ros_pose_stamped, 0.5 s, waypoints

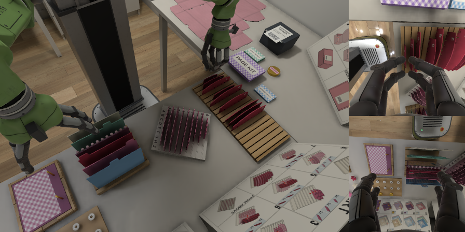R 442 -325 233, 1 0 -100, 0 100 0, 126, tips 18 -74 147, 18 74 147, -18 74 147, -18 -74 147. L 388 236 91, 18 -12 -98, 98 -9 19, 5, tips 19 11 146, 18 -10 147, -18 -10 146, -18 11 147. Base. Camera 729 -249 654, -38 34 -86, 62 79 4
right_pose: {position: {x: 0.4421, y: -0.3249, z: 0.2334}, orientation: {x: 0.001, y: 1.000, z: 0.001, w: 0.004}}
right_gripper: {position: 0.1261}
right_thumb: {thumb_x: 0.0184, thumb_y: -0.0738, thumb_z: 0.1467}
right_index: {index_x: 0.0184, index_y: 0.0737, index_z: 0.1467}
right_middle: {middle_x: -0.0184, middle_y: 0.0737, middle_z: 0.1467}
right_ring: {ring_x: -0.0184, ring_y: -0.0737, ring_z: 0.1467}
left_pose: {position: {x: 0.3878, y: 0.2360, z: 0.0911}, orientation: {x: 0.736, y: 0.668, z: 0.027, w: 0.105}}
left_gripper: {position: 0.0052}
left_thumb: {thumb_x: 0.0187, thumb_y: 0.0107, thumb_z: 0.1462}
left_index: {index_x: 0.0184, index_y: -0.0105, index_z: 0.1465}
left_middle: {middle_x: -0.0184, middle_y: -0.0104, middle_z: 0.1463}
left_ring: {ring_x: -0.0184, ring_y: 0.0110, ring_z: 0.1468}
base: {forward: 0.0000, left: 0.0000, turn_left: 0.000}

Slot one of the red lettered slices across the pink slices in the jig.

right_pose: {position: {x: 0.4563, y: -0.3220, z: 0.2284}, orientation: {x: 0.000, y: 1.000, z: 0.000, w: -0.003}}
left_pose: {position: {x: 0.4000, y: 0.2383, z: 0.0851}, orientation: {x: 0.736, y: 0.669, z: 0.021, w: 0.102}}
left_gripper: {position: 0.0055}
left_thumb: {thumb_x: 0.0187, thumb_y: 0.0109, thumb_z: 0.1463}
left_index: {index_x: 0.0184, index_y: -0.0108, index_z: 0.1467}
left_middle: {middle_x: -0.0184, middle_y: -0.0107, middle_z: 0.1464}
left_ring: {ring_x: -0.0184, ring_y: 0.0110, ring_z: 0.1462}
base: {forward: -0.0088, left: -0.0037, turn_left: 0.008}
